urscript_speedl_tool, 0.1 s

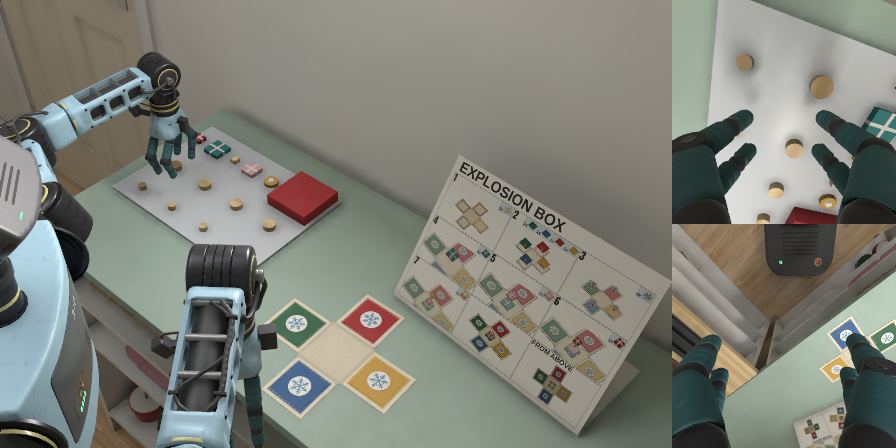R -122 827 569, 0 100 0, -15 0 99, 112, tips 19 -66 131, 19 66 131, -19 66 131, -19 -66 131. L -350 1048 1323, 1 100 -1, 41 1 91, 57, tips 19 37 131, 19 -36 131, -19 -36 131, -19 36 131. Base. Camera 1121, 0 68 73, 100 0 0

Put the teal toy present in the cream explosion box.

speedl(in_tool([0.000, 0.000, 0.000, 0.00, 0.00, 0.00]), a=5) # right
rq_move(0) # right
set_thumb([0.000, 0.000, 0.000]) # right
set_index([0.000, 0.000, 0.000]) # right
set_middle([0.000, 0.000, 0.000]) # right
set_ring([0.000, 0.000, 0.000]) # right
speedl(in_tool([0.119, 0.075, 0.002, 0.02, 0.07, -0.07]), a=5) # left
rq_move(124) # left
set_thumb([0.000, 0.000, 0.000]) # left
set_index([0.000, 0.000, 0.000]) # left
set_middle([0.000, 0.000, 0.000]) # left
set_ring([0.000, 0.000, 0.000]) # left
set_base([0.000, 0.000, 0.00])
